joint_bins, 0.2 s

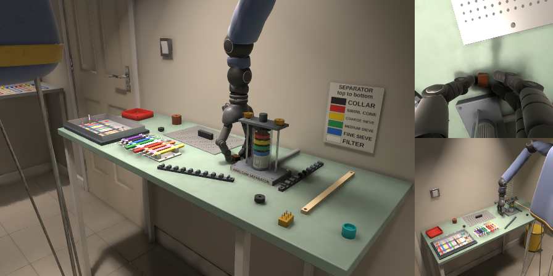R joints 96 6 -142 91 -38 5 -170, 734 -19 872, -1 0 -100, 96 -27 -1, 37, tips 0 -31 177, 15 29 178, -15 29 178. Torso joints 931. Base. Camera -18 -690 1267, 64 70 -32, 74 -68 0

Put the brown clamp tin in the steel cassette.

129 128 128 129 127 128 129 62 128 130 128 128 127 128 128 127 128 128 128 128 128
